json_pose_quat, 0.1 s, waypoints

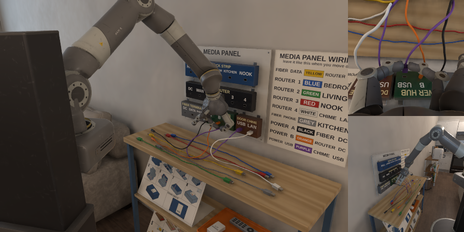R 610 -387 114, 29 -15 -94, 52 85 3, 8, tips 0 -17 159, 30 126 155, 0 14 160, -30 108 170. Base. Camera -561 -465 582, 92 23 -33, 23 -97 -3
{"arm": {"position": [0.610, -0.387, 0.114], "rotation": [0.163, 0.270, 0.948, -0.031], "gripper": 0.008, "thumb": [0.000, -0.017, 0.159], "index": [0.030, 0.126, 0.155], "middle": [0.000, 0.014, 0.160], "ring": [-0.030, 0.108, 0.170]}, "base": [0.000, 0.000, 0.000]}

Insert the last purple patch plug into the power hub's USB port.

{"arm": {"position": [0.619, -0.391, 0.111], "rotation": [0.164, 0.266, 0.949, -0.036], "gripper": 0.000, "thumb": [0.000, -0.001, 0.148], "middle": [0.000, -0.010, 0.144], "ring": [-0.030, 0.111, 0.169]}}
